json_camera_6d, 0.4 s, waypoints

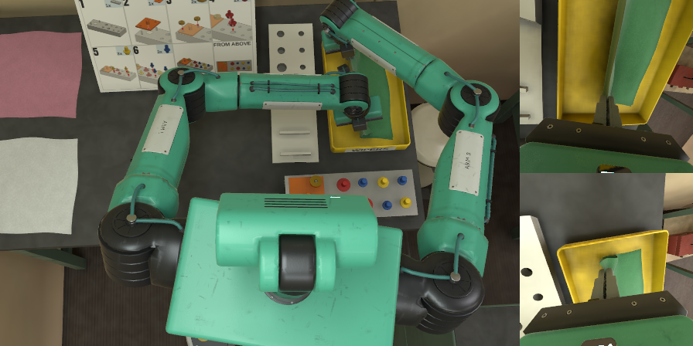R 237 -315 1458, 26 22 94, 96 -16 -23, 2. L 259 -125 1406, 27 25 93, 96 -15 -23, 3. Base. Camera 2221, 0 -26 -97
{"right": {"position": [0.237, -0.315, 1.458], "rotation": [-0.098, -0.963, 0.252, 0.961, -0.157, -0.226], "gripper": 0.002}, "left": {"position": [0.259, -0.125, 1.406], "rotation": [-0.080, -0.957, 0.278, 0.961, -0.149, -0.234], "gripper": 0.003}, "base": [0.000, 0.000, 0.000]}

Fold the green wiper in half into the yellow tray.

{"right": {"position": [0.219, -0.310, 1.473], "rotation": [-0.098, -0.962, 0.254, 0.945, -0.170, -0.279], "gripper": 0.000}, "left": {"position": [0.239, -0.119, 1.422], "rotation": [-0.079, -0.956, 0.282, 0.944, -0.163, -0.286], "gripper": 0.006}, "base": [0.000, 0.000, -0.001]}
